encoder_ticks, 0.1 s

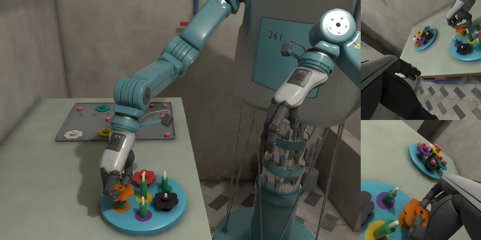R joints 50 8 -38 57 29 -54 4, 630 -103 841, 0 0 -100, 92 38 0, 8, tips 18 31 106, 18 62 108, 7 45 63. L joints 38 29 -47 139 17 -113 58, 388 132 990, 0 0 -100, -100 0 0, 96, tips 15 12 123, 21 -106 124, 4 -106 125. Torso joints 352. Base. Camera 931 357 1290, -65 -61 -44, -69 72 2
2617,2138,1618,2692,2373,1428,2091,8,18,31,106,18,62,108,7,45,63,2475,2381,1517,3630,2244,764,2712,96,15,12,123,21,-106,124,4,-106,125,352,0,0,2048

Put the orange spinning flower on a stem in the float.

2615,2138,1618,2692,2371,1432,2092,0,18,35,104,19,55,105,7,45,63,2474,2381,1517,3630,2244,764,2712,96,15,12,123,21,-106,124,4,-106,125,352,0,0,2048
